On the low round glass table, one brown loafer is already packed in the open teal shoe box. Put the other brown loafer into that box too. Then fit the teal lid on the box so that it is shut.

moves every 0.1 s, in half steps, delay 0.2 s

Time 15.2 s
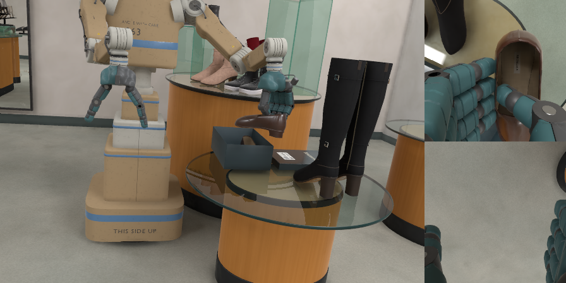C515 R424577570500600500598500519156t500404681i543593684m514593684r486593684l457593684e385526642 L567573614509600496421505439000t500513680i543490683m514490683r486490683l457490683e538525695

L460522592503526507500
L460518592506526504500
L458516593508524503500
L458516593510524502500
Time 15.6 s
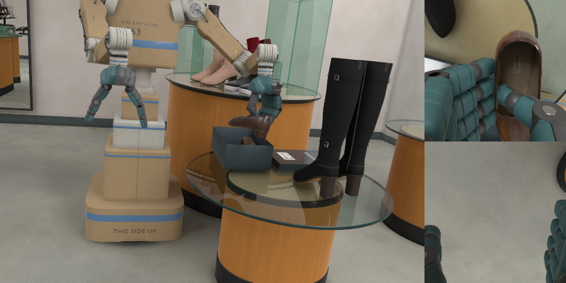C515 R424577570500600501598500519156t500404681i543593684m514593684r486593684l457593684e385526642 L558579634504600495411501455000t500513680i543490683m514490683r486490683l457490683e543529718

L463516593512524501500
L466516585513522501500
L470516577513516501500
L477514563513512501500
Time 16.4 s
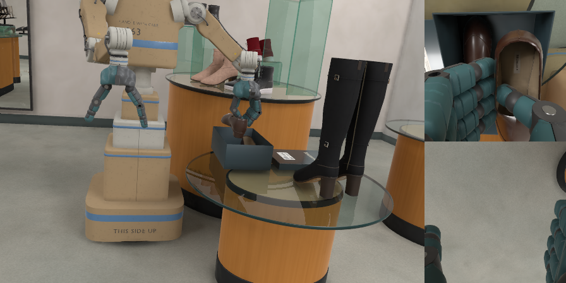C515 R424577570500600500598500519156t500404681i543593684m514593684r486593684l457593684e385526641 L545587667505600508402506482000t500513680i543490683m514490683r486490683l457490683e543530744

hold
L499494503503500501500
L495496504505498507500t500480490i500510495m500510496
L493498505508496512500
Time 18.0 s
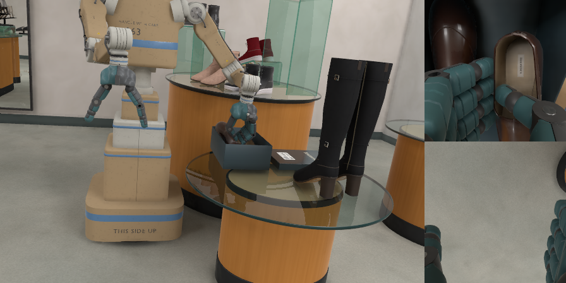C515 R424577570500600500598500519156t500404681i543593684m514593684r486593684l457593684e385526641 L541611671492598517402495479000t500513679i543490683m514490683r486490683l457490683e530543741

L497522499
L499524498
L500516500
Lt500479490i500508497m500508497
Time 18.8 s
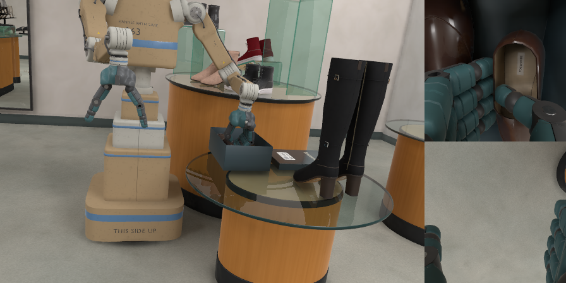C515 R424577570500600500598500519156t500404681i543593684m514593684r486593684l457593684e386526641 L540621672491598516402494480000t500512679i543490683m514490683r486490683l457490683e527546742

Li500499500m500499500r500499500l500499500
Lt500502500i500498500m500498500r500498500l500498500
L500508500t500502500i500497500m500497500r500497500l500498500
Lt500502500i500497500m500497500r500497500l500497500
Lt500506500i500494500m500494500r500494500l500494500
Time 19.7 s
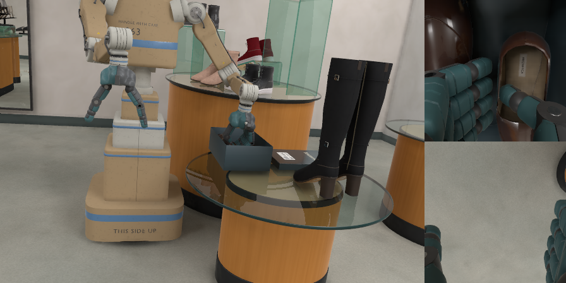C515 R424577570500600500598500519156t500404681i543593684m514593684r486593684l457593684e386526641 L540622672491598516402495479009t500520680i543485683m514485683r486485683l457485683e526547741

L501462502499500498500t500499501l500498501
L502444499t500498500
L501436497
L505428496t500505500i500493500m500493500r500493500l500493500
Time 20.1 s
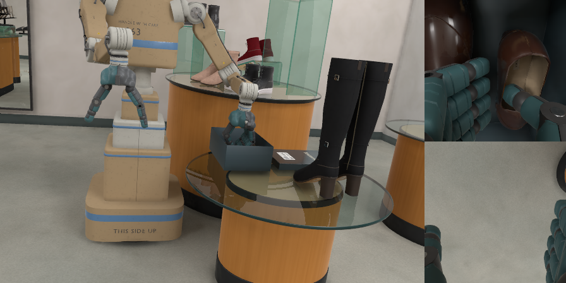C515 R425577570500600500598500519156t500404681i543593684m514593684r486593684l457593684e386526641 L541619672493598517402496479017t500524680i543482683m514482683r486482683l457482683e527546742

L509414491
L512414488499506503500
L514430487497516503500
L516456486495526504500
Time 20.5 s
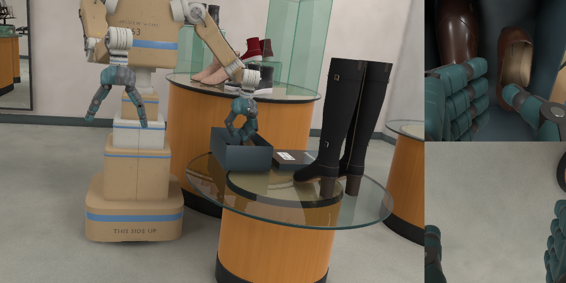C515 R424577570500600500598500519156t500404681i543593684m514593684r486593684l457593684e385526641 L542603671493598516402497479022t500525680i543477683m514477683r486477683l457477683e535539742

L512484484495532504500
L510500483495534502500
L507504482493534499500
L505506482494534496500
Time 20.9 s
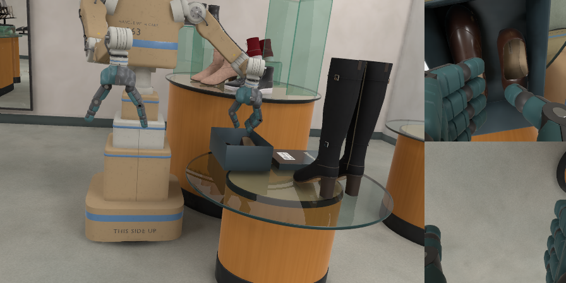C515 R424577570500600500598500519156t500404681i543593684m514593684r486593684l457593684e385526641 L545594667493599514400493497028t500528681i543475683m514475683r486475683l457475683e541533740

L505508482493534494500
L503508483492534492500
L502506484494534492500
L501504482495534489500
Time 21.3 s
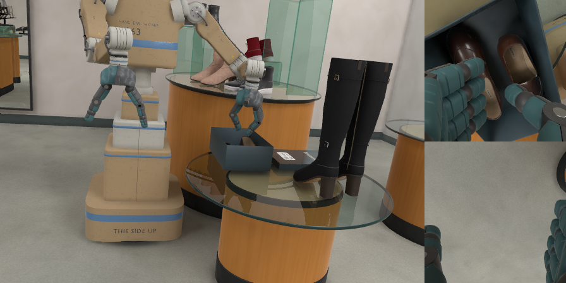C515 R424577570500600500598500519156t500404681i543593684m514593684r486593684l457593684e385526641 L547596663498599511403495524028t500528681i543475683m514475683r486475683l457475683e539535738

L502504479495534489500
L503502481497534488500
L502500479499534487500
L503496477501534487500
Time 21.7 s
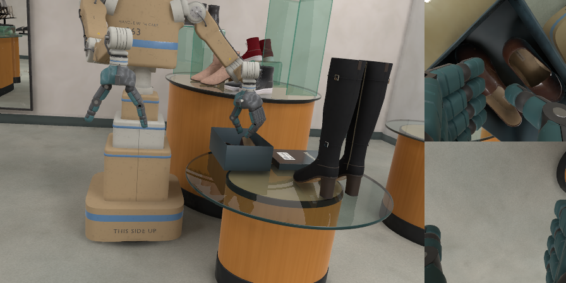C515 R424577570500600500598500519156t500404681i543593684m514593684r486593684l457593684e385526641 L548598658507600507413503549028t500528681i543475683m514475683r486475683l457475683e535540736

L504494474501532487500
L503494472501532488500
L503494472503534488500
L504494474505534487500
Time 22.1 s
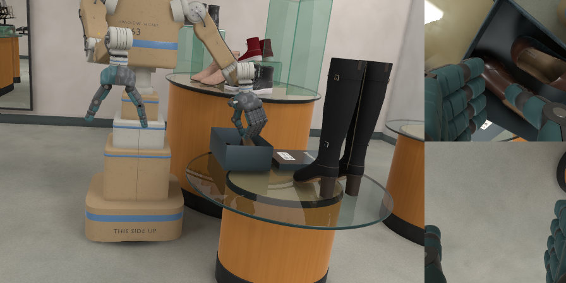C515 R424577570500600500598500519156t500404681i543593684m514593684r486593684l457593684e385526641 L549598654516599504427509568028t500528681i543475683m514475683r486475683l457475683e530544732

L504496474505534487500
L503498477505532487500
L503500477505532487500
L502502479503532488500
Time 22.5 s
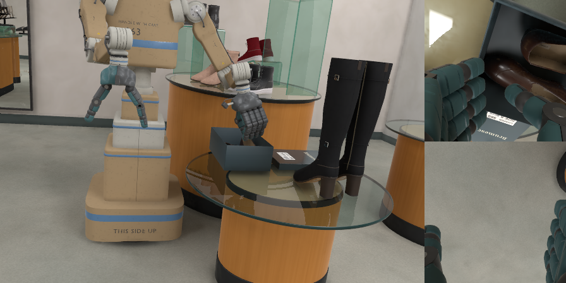C515 R424577570500600500598500519156t500404681i543593684m514593684r486593684l457593684e385526641 L551598646527596501451513586028t500528681i543475683m514475683r486475683l457475683e524548727

L502504484503530488500
L501502488501524488500
L499500492500518491500
L498500496501512493500
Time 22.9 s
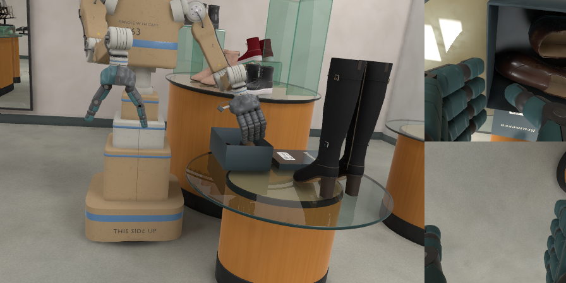C515 R424577570500600500598500519156t500404681i543593684m514593684r486593684l457593684e385526642 L552599642534594498472513595028t500528681i543475683m514475683r486475683l457475683e519551725

hold
hold
hold
L507510490
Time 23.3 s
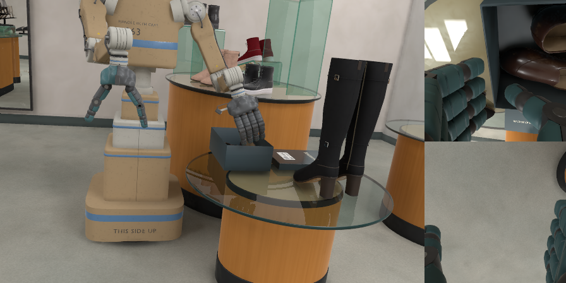C515 R424577570500600500598500519156t500404681i543593684m514593684r486593684l457593684e386526642 L552600640540592494485513598028t500528681i543475683m514475683r486475683l457475683e516553725

L513524481
L510530487
L503530497
L498528501
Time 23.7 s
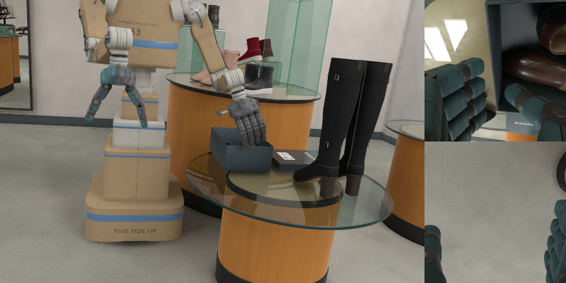C515 R424577570500600500598500519156t500404681i543593684m514593684r486593684l457593684e386526641 L554603638540592494484513598028t500528681i543475683m514475683r486475683l457475683e516553723

L496526502
L496514502
L499502503
hold
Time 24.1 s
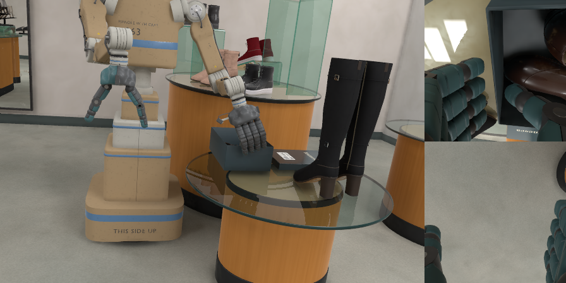C515 R424577570500600500598500519156t500404681i543593684m514593684r486593684l457593684e386526642 L554610637540592495484513598028t500528681i543475683m514475683r486475683l457475683e513554722

Lt500497500i500503500m500503500r500503500l500503500
L498496501t500494500i500505500m500505500r500505500l500505500
hold
Lt500494500i500505500m500505500r500505500l500505500
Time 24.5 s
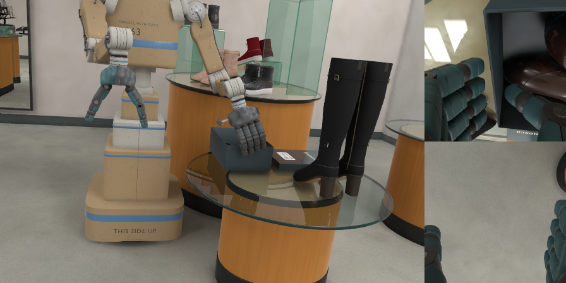C515 R424577570500600500598500519156t500404681i543593684m514593684r486593684l457593684e386526642 L554611637540592494484513598028t500528681i543475683m514475683r486475683l457475683e513554722

Lt500494500i500505500m500505500r500505500l500505500
Lt500494500i500505500m500505500r500505500l500505500
Lt500494500i500505500m500505500r500505500l500505500
Lt500494500i500505500m500505500r500505500l500505500
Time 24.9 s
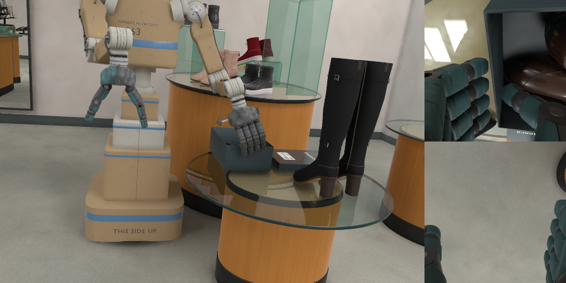C515 R424577570500600500598500519156t500404681i543593684m514593684r486593684l457593684e386526642 L554611637540592494484513598015t500522681i543481683m514481683r486481683l457481683e513554722

Lt500494500i500505500m500505500r500505500l500505500
Lt500497500i500505500m500505500r500505500l500505500
Lt500500499i500505500m500505500r500505500l500505500
Lt500498499i500499500m500499500r500499500l500499500
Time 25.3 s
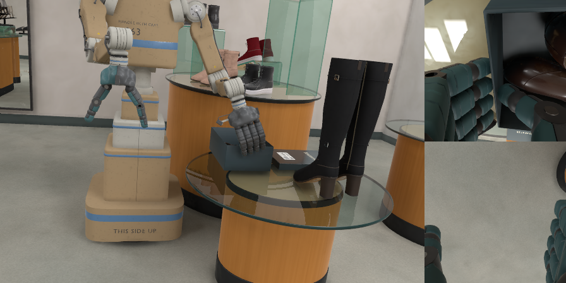C515 R424577570500600500598500519156t500404681i543593684m514593684r486593684l457593684e386526641 L554611637540592494484513598005t500517681i543486683m514486683r486486683l457486683e513554722

Lt500493497i500500499m500500499r500500499l500501499
Lt500488496i500502499m500502499r500502499l500502499
L495496498t500486494i500504498m500504498r500504498l500504498
L480494480500504500500r500505498
L465494461500508500500i500505498m500505498l500505498
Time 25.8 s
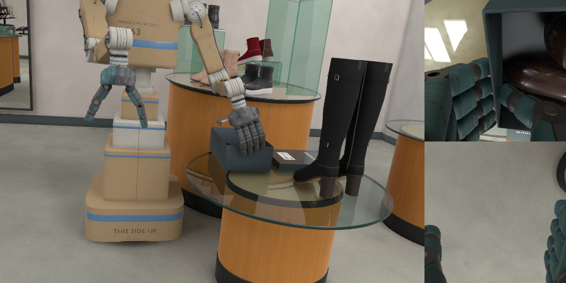C515 R424577570500600500598500519156t500404681i543593684m514593684r486593684l457593684e386526641 L554611637540592494484513598000t500514680i543489683m514489683r486489683l457489683e513554722

L456494450499510498500t500489495
L454494446499510498500
L455492443498510501500
L457492442498510501500
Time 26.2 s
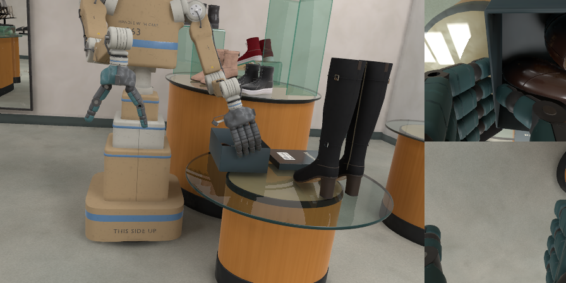C515 R424577570500600500598500519156t500404681i543593684m514593684r486593684l457593684e385526641 L548612630539592493489513599000t500513680i543489683m514489683r486489683l457489683e508555717

L461492441500512500500
L464492437500512500500
L470492437497512499500
L476492436497514499500
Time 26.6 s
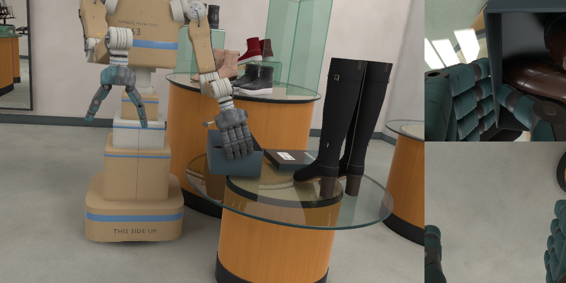C515 R424577570500600500598500519156t500404681i543593684m514593684r486593684l457593684e386526642 L539612617538592489498512599000t500513680i543489683m514489683r486489683l457489683e500555706

L483492433498516501500
L492492432498518501500
L503492433497518499500
L513492435499518498500
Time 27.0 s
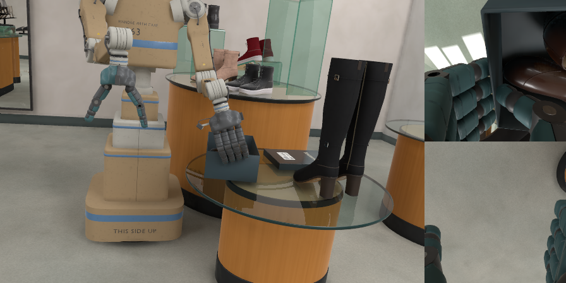C515 R424577570500600500598500519156t500404681i543593684m514593684r486593684l457593684e386526642 L534612602537592485508513599000t500513680i543489683m514489683r486489683l457489683e497551694

L525492438500518500500
L534492443498518501500
L544492450498518501500
L546492456500518500500
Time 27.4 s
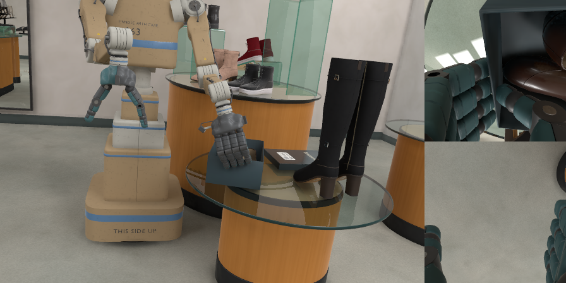C515 R424577570500600500598500519156t500404681i543593684m514593684r486593684l457593684e386526642 L537612587535592481521512597000t500513680i543489683m514489683r486489683l457489683e499543681

L544492465499514498500
L536492477499512498500
L518490492
hold
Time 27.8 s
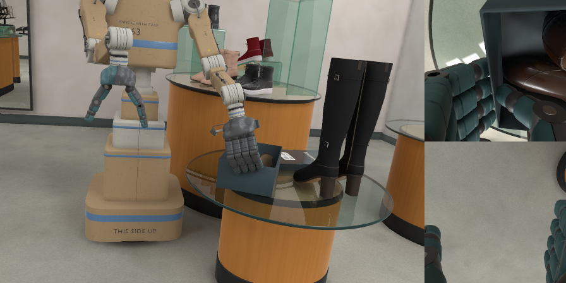C515 R424577570500600500598500519156t500404681i543593684m514593684r486593684l457593684e386526642 L547612576532592477531512594000t500513680i543489683m514489683r486489683l457489683e504531670

hold
hold
Lt500494498i500502499m500502499r500502499l500502499
Lt500501500i500501500m500501500r500501500l500501500
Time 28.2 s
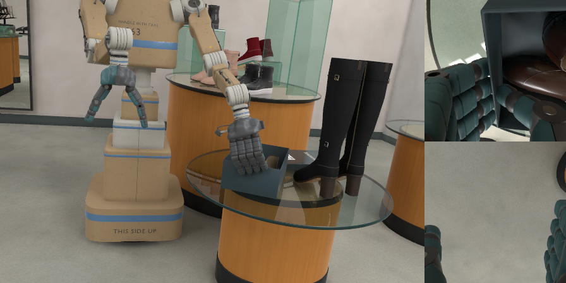C515 R425577570500600500598500519156t500404681i543593684m514593684r486593684l457593684e386527642 L550612574532592476534512593000t500513680i543489683m514489683r486489683l457489683e505529668

Li500499500m500499500r500499500l500499500
Lt500502500i500498500m500498500r500498500l500498500
Lt500502500i500497500m500497500r500497500l500497500
Lt500502500i500497500m500497500r500497500l500497500
Lt500506500i500495500m500495500r500495500l500495500
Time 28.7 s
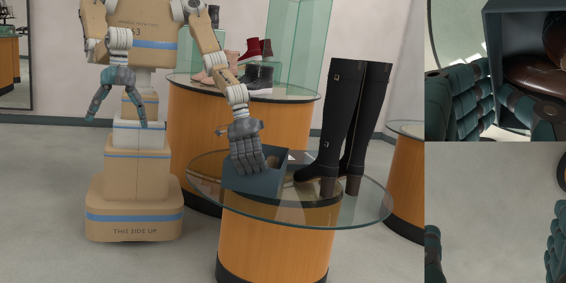C515 R424577570500600500598500519156t500404681i543593684m514593684r486593684l457593684e386526642 L550611574532592476534513593002t500515680i543488683m514488683r486488683l457488683e505529668

Li500495500m500495500r500495500l500495500
hold
hold
hold
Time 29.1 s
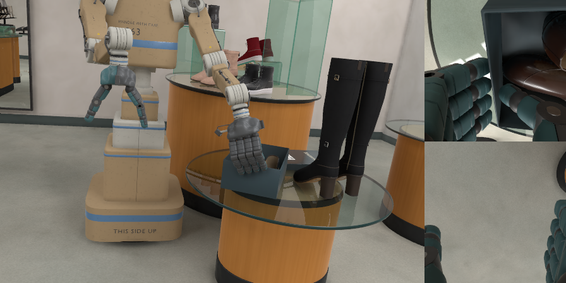C515 R424577570500600500598500519156t500404681i543593684m514593684r486593684l457593684e386526642 L550611574532592476534512593010t500519680i543483683m514483683r486483683l457483683e505529668

hold
L498480505t500506500i500495500m500495500r500495500l500495500
L498456505t500511500i500489500m500489500r500489500l500489500
L501438508498496501500t500516500i500484500m500484500r500484500l500484500
L506436515496488502500t500517500i500484500m500484500r500484500l500484500
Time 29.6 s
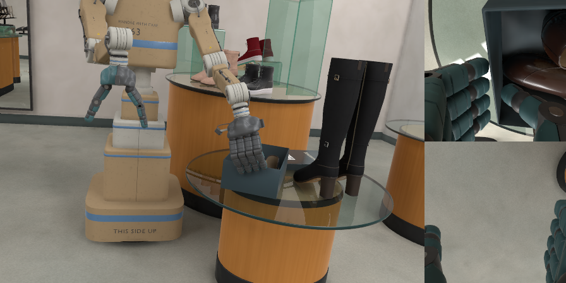C515 R424577570500600500598500519156t500404681i543593684m514593684r486593684l457593684e386526642 L550609574532592476534512593018t500523680i543479683m514479683r486479683l457479683e505529668

L515444524496478502500
L523454531495468504500
L528464538495464502500
L532468543494462501500
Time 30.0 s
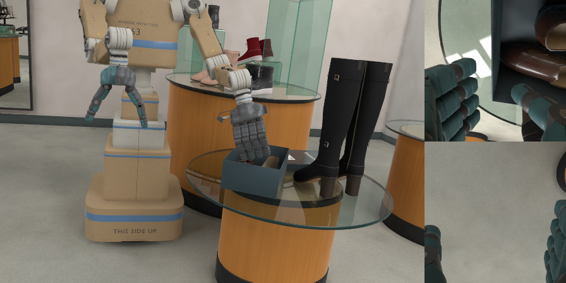C515 R424577570500600500598500519156t500404681i543593684m514593684r486593684l457593684e386526642 L552597578533591477523516596050t500539681i543463683m514463683r486463683l457463683e509532673

L534474546494462501500t500501500
L536476547493464499500
L536480552492464497500
L537484554492464497500
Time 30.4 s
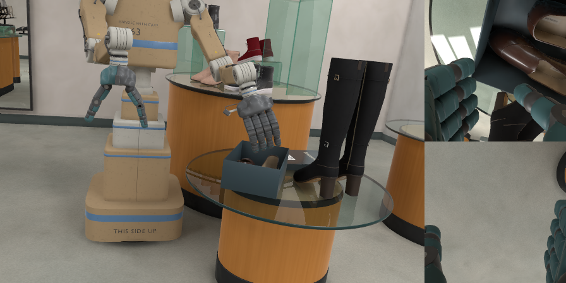C515 R424577570500600500598500519156t500404681i543593684m514593684r486593684l457593684e386526642 L560591587538591482495522598054t500541681i543462683m514462683r486462683l457462683e514534679

L540486555492466497500
L540488555491466495500
L540490556490464493500
L540492556491464495500
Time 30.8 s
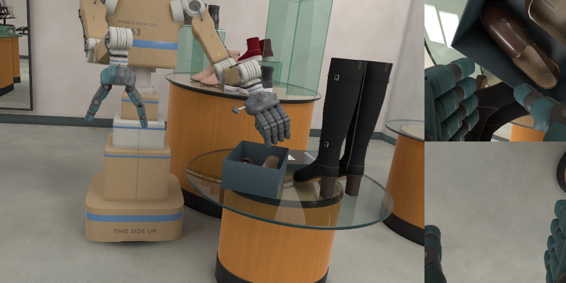C515 R424577570500600500598500519156t500404681i543593684m514593684r486593684l457593684e386526642 L569588598545589487470529591054t500541681i543462683m514462683r486462683l457462683e519537686

L541492558491466495500
L540494561490466493500
L538496562490466493500
L538498560490464493500
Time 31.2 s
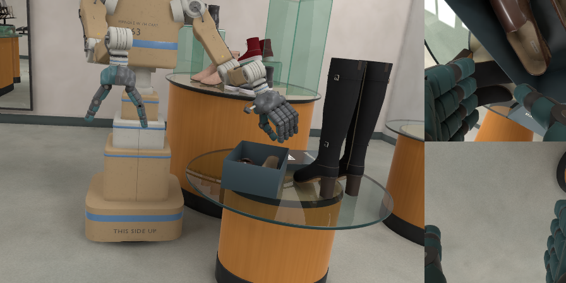C515 R424577570500600500598500519156t500404681i543593684m514593684r486593684l457593684e385526642 L577587609550586492450536579054t500541681i543462683m514462683r486462683l457462683e524538695

L536498561490464493500
L536498561490466493500
L535498559489466494500
L532500558489466496500
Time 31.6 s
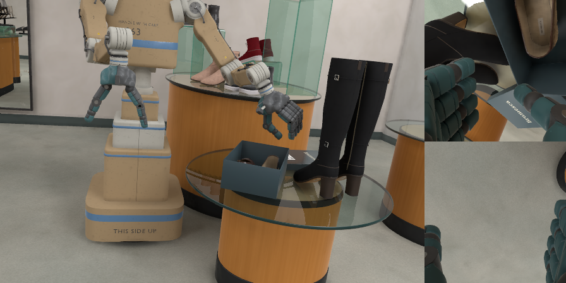C515 R424577570500600500598500519156t500404681i543593684m514593684r486593684l457593684e385526642 L586587622555583500433545560054t500541681i543462683m514462683r486462683l457462683e528539703

L530502557491466495500
L530504557491466495500
L528506553489466494500
L526506550489464494500
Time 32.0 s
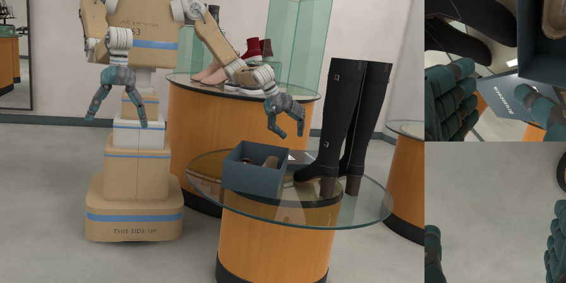C515 R424577570500600500598500519156t500404681i543593684m514593684r486593684l457593684e385526642 L595588637558581509421552533054t500541681i543462683m514462683r486462683l457462683e532538710

L525506546489466494500
L524508544490466493500
L524510544490466493500
L522510540490466493500
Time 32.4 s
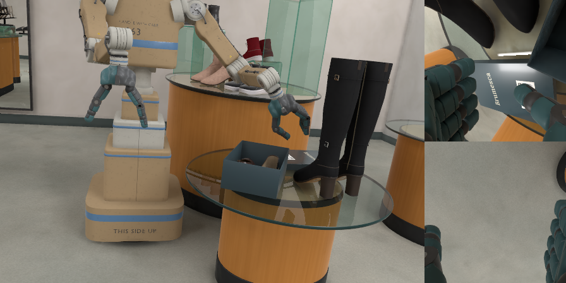C515 R424577570500600500598500519156t500404681i543593684m514593684r486593684l457593684e385526642 L601591647558580517418557507054t500541681i543462683m514462683r486462683l457462683e535537714

L522512540490466491500
L521512537489466490500
L521512537489468490500
L520514535489468490500
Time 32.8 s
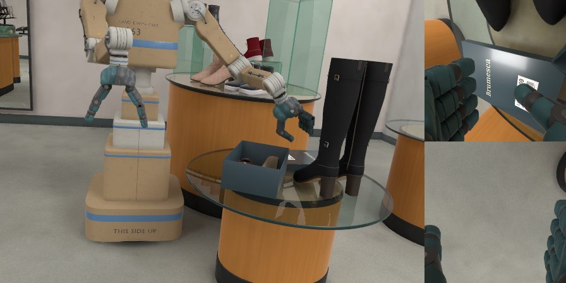C515 R424577570500600500598500519156t500404681i543593684m514593684r486593684l457593684e385526642 L607595656556578526424561480054t500541681i543462683m514462683r486462683l457462683e537536716

L518516536491466489500
L517516534490468487500
L515518533490468487500
L514520536492468486500
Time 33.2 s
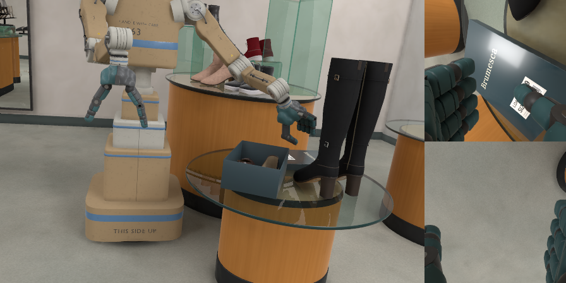C515 R424577570500600500598500519156t500404681i543593684m514593684r486593684l457593684e385526642 L611598663555577533435564459054t500541681i543462683m514462683r486462683l457462683e537535715

L513518534491470484500
L510520533490470483500
L507524530491472484500
L504530524494478487500
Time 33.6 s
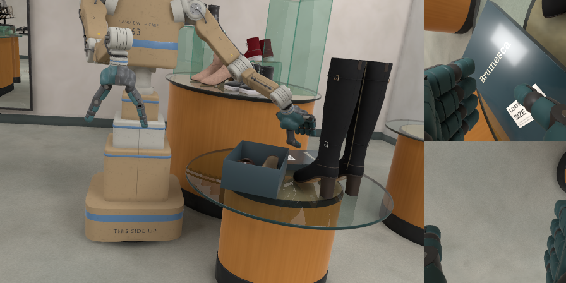C515 R424577570500600500598500519156t500404681i543593684m514593684r486593684l457593684e385526642 L615604671554573542457566438054t500541681i543462683m514462683r486462683l457462683e537535713

L501534517496486491500
L499538507
L497534503
L494524501
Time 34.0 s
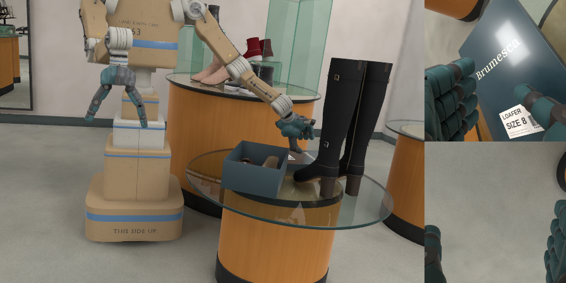C515 R424577570500600500598500519156t500404681i543593684m514593684r486593684l457593684e385526642 L617611676553571547472566431054t500541681i543462683m514462683r486462683l457462683e534535708

L496516502
L496512502
L495508502
hold
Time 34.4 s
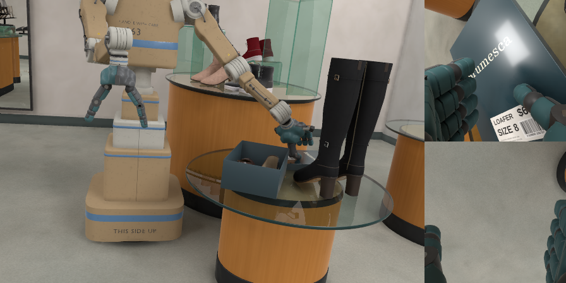C515 R424577570500600500598500519156t500404681i543593684m514593684r486593684l457593684e385526642 L617619676553570547473567431053t500540680i543462683m514462683r486462683l457462683e532535702

Lt500505501
Lt500506501
Lt500507501
L484502514t500508501
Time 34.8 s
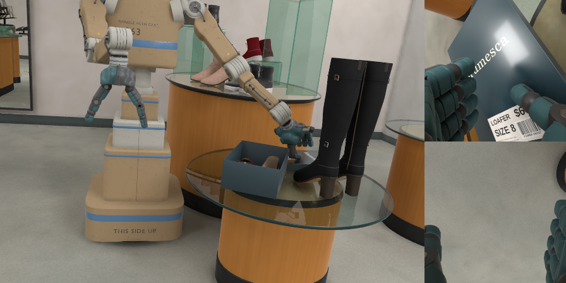C515 R424577570500600500598500519156t500404681i543593684m514593684r486593684l457593684e385526641 L617619675553571546473566430049t500537680i543462683m514462683r486462683l457462683e532534700

L462506523t500509501
L442508532500502500500t500510501
L433506536501504502500t500511502
L428506536t500512502
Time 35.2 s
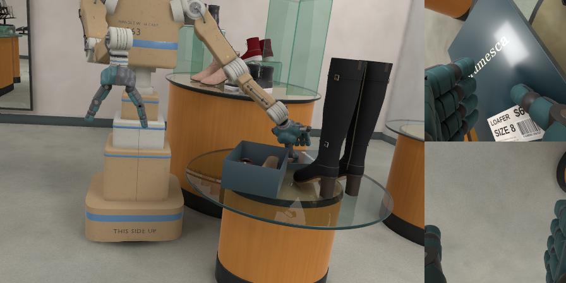C515 R425577570500600500598500519156t500404681i543593684m514593684r486593684l457593684e386526641 L613620677554571545473566430049t500536679i543462683m514462683r486462683l457462683e531538706

L430508533503502503500t500513502
L431508531503502503500t500513502
L429508532503502503500t500514502
L429508532503502503500t500514502
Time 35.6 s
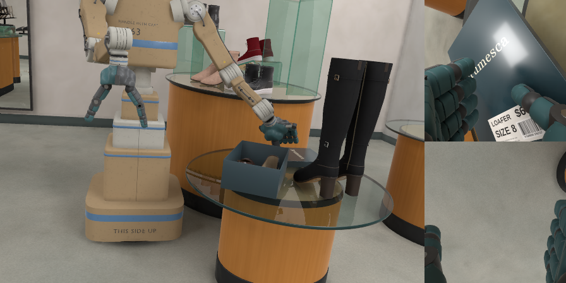C515 R424577570500600500598500519156t500404681i543593684m514593684r486593684l457593684e385526641 L599619683556571543471566431051t500538680i543462683m514462683r486462683l457462683e527545723

L428510530503504503500t500515502
L427510528t500515502
L426510526503502503500t500516502
L425510522503502503500
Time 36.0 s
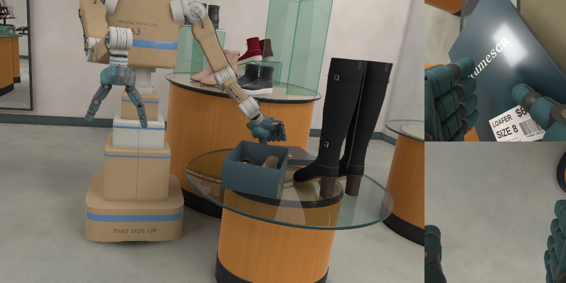C515 R424577570500600500598500519156t500404681i543593684m514593684r486593684l457593684e386526641 L585619688558570542469566432051t500539680i543462683m514462683r486462683l457462683e521550734

L424510521503504503500t500516501
L424510516t500517501
L425510514504502505500
L425512509504504505500t500517501
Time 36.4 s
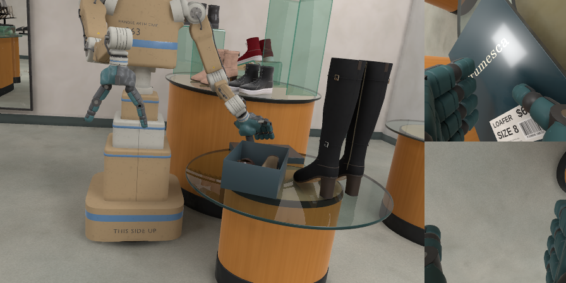C515 R424577570500600500598500519156t500404681i543593684m514593684r486593684l457593684e386526641 L570619691559570540468566432052t500539680i543462683m514462683r486462683l457462683e511555742

L424512505t500517501
L423510504503504503500t500518502
L423510499
L425510494502504504500t500519502
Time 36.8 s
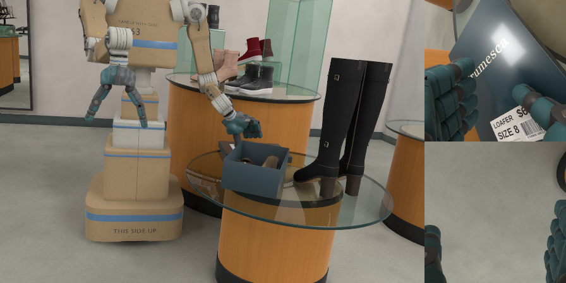C515 R424577570500600500598500519156t500404681i543593684m514593684r486593684l457593684e386526641 L556619692560570539466566433052t500540680i543462683m514462683r486462683l457462683e499559745

L427510489
L427510484504504505500
L428512481t500519501
L435512481503504503500
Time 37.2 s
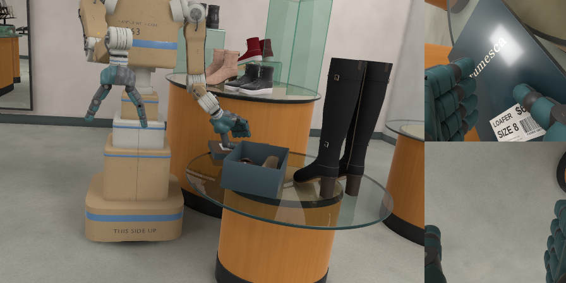C515 R424577570500600500598500519156t500404681i543593684m514593684r486593684l457593684e386526641 L541619689561570537464566434053t500540680i543462683m514462683r486462683l457462683e483562745

L444510481t500520501
L459510487502502504500
hold
L492510501
